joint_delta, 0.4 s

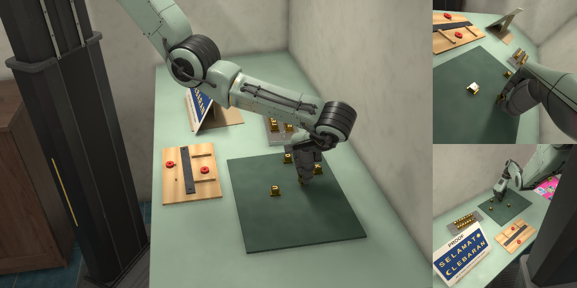R joints -2 32 49 30 -103 -126, 568 100 51, 0 0 -100, -63 78 0, 4, tips 20 39 148, 21 73 150, 8 53 81, -13 49 72. Torso joints 760. Base. Camera 847 -740 757, -45 70 -56, 87 49 -8

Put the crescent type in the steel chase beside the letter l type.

R494400722572479710496t501509497i502491497m500501496r500502496 B500500500
